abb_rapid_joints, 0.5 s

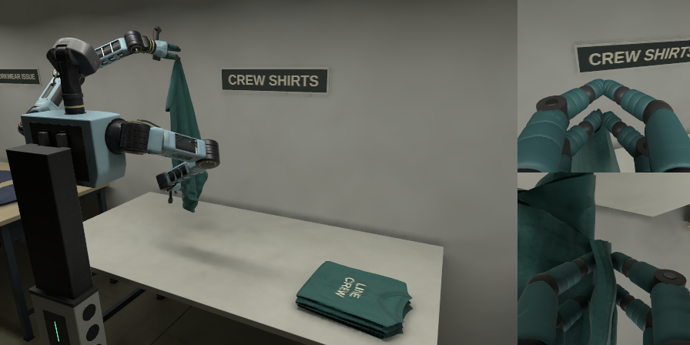R joints 69 32 -114 102 160 50 -162, 545 -17 273, 82 40 -41, -44 90 0, 5, tips 19 -10 131, 19 12 131, -19 12 131, -19 -12 131. L joints 132 12 -88 72 -115 62 -33, 611 -40 881, 94 -25 -21, -26 -97 0, 0, tips 19 4 131, 19 -4 133, -19 -7 133, -19 5 132. Torso joints 929. Base. Camera -858 -1077 865, 87 38 -30, 40 -92 -2
T_ROB_R: MoveAbsJ [69.2,31.8,-114.0,102.0,160.3,49.6,-162.1], vmax, fine, tool0;
T_ROB_R: g_MoveTo 5.5;
T_ROB_R: Set_thumb [18.6,-9.5,131.2];
T_ROB_R: Set_index [18.6,12.2,131.2];
T_ROB_R: Set_middle [-18.6,12.1,131.2];
T_ROB_R: Set_ring [-18.6,-12.1,131.2];
T_ROB_L: MoveAbsJ [131.9,12.0,-87.6,71.7,-114.8,61.8,-32.8], vmax, fine, tool0;
T_ROB_L: g_MoveTo 0.0;
T_ROB_L: Set_thumb [18.6,4.4,131.0];
T_ROB_L: Set_index [18.6,-4.5,132.8];
T_ROB_L: Set_middle [-18.6,-7.4,133.3];
T_ROB_L: Set_ring [-18.6,4.8,132.2];
Set_torso [929.4];
Set_base [0.0,0.0,0.0];

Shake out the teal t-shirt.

T_ROB_R: g_MoveTo 0.0;
T_ROB_R: Set_thumb [18.6,-4.1,131.3];
T_ROB_R: Set_index [18.6,7.4,131.6];
T_ROB_R: Set_middle [-18.6,2.1,131.2];
T_ROB_R: Set_ring [-18.6,-0.9,131.1];
T_ROB_L: Set_thumb [18.6,-22.1,112.9];
T_ROB_L: Set_index [18.6,36.5,98.8];
T_ROB_L: Set_middle [-18.6,35.1,98.5];
T_ROB_L: Set_ring [-18.6,-35.7,98.8];
Set_base [-0.2,0.0,0.0];
